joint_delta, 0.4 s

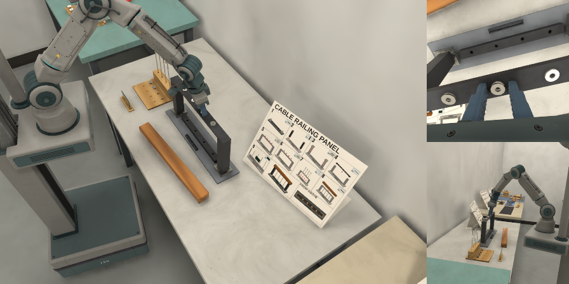R joints -9 39 -35 99 39 43 -48, 608 -139 234, 19 2 -98, -6 100 0, 30. Torso joints 604. Base. Camera 350 -1079 1220, 19 60 -77, 95 -31 0

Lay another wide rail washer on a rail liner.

R492486492502489510510505 B500500500
